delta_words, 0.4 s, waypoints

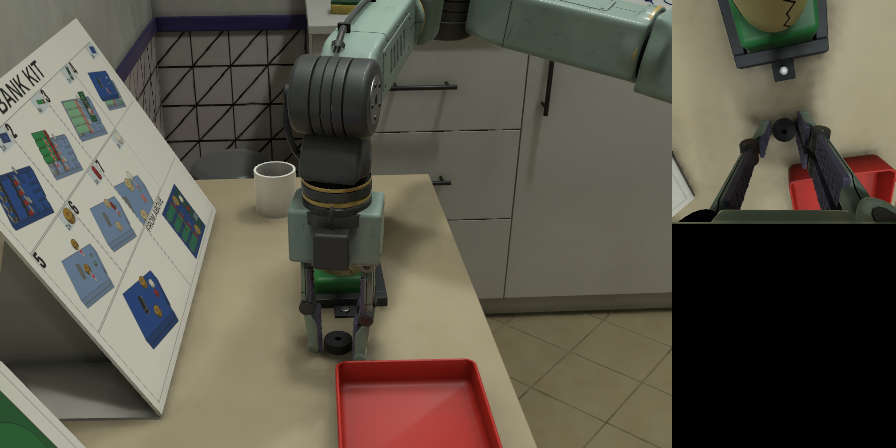R -1 454 663, 0 100 1, 99 0 -13, 33. Camera 474, 0 45 89, 100 1 0

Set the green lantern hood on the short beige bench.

R up 3 tipaway 0 open 7
